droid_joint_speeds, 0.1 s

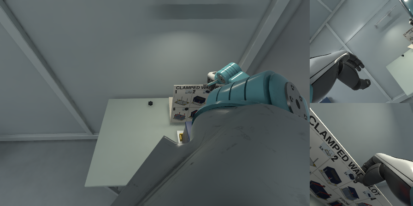R joints -49 35 56 108 29 -59 29, 151 -696 1014, -10 -18 -98, 60 -79 9, 0, tips 16 40 124, 21 51 125, 5 53 125. L joints -29 27 41 130 108 -68 -56, 297 289 1140, 40 -51 -76, -52 56 -64, 40, tips 15 -20 124, 22 -74 125, 4 -74 125. Torso joints 464. Base. Head -54 49. Camera 73 -63 1519, 39 -53 -75, -81 -59 0

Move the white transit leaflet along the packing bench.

[0.02, -0.03, -0.05, -0.04, -0.04, 0.06, 0.00, 1.00, 0.000, 0.000, 0.000, 0.000, 0.000, 0.000, 0.000, 0.000, 0.000, 0.00, 0.00, 0.00, 0.00, 0.00, 0.00, 0.00, 0.58, 0.000, 0.000, 0.000, 0.000, 0.000, 0.000, 0.000, 0.000, 0.000, 0.000, 0.000, 0.000, 0.00, 0.00, 0.00]
